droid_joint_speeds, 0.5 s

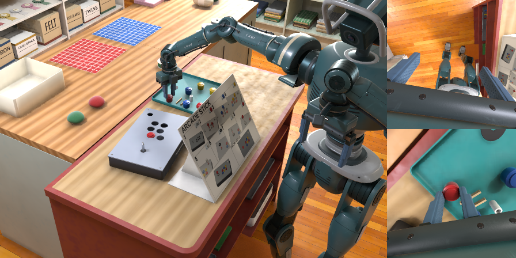R joints 60 92 -109 47 -50 57 -144, 180 -767 42, 0 -1 -100, -100 6 0, 29. L joints 111 38 -74 102 -66 113 -108, 389 149 426, 0 0 -100, 0 -100 0, 110. Torso joints 497. Base. Camera 1182 581 1114, -52 -61 -60, -77 64 2

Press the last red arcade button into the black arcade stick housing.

[0.00, 0.00, 0.00, 0.00, 0.01, 0.00, 0.00, 0.89, 0.00, 0.00, 0.00, 0.00, 0.00, 0.00, 0.00, 0.00, 0.000, 0.000, 0.000, 0.000]
